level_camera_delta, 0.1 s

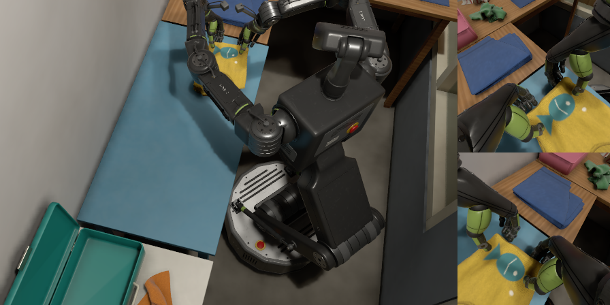R 141 1361 1162, -32 86 -40, -2 41 91, 38, tips 15 20 124, 21 73 125, 4 73 125, -12 74 122, -28 76 109. L 45 1359 1180, 11 87 -49, -44 -40 -80, 38, tips 15 -20 124, 21 -73 125, 4 -73 125, -12 -73 122, -28 -75 109. Base. Camera 2234, 6 89 46, 100 -7 0

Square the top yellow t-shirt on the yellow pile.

R499500498500500500499t500499500i500501499r500500500l500500500 L499500497500500500499t500501500i500500500m500499499r500500500l500500500 B500500500
